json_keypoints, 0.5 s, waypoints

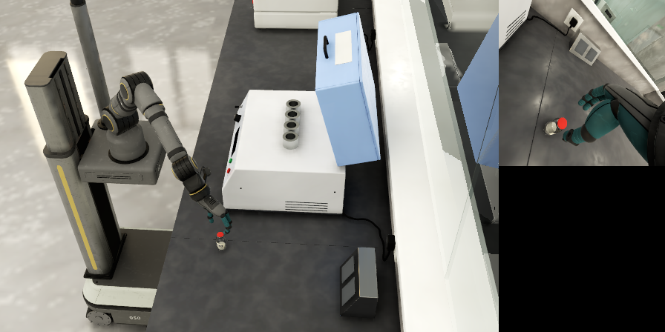R 457 -380 111, 0 0 -100, 83 -55 0, 52, tips 12 7 105, 18 71 106, 3 71 105. Camera 750 -1607 1489, -11 73 -67, 99 11 -5
{"arm": {"points": [456.8, -379.6, 231.2, 426.7, -360.0, 111.2, 486.6, -399.9, 111.3], "thumb": [12.2, 6.7, 104.9], "index": [17.7, 71.3, 105.7], "middle": [3.5, 71.2, 105.4]}}

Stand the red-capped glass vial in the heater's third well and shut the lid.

{"arm": {"points": [455.6, -377.6, 189.4, 432.2, -362.3, 69.4, 478.7, -393.3, 69.4], "thumb": [12.8, 18.4, 103.9], "index": [17.7, 62.2, 105.2], "middle": [3.5, 63.2, 104.9]}}
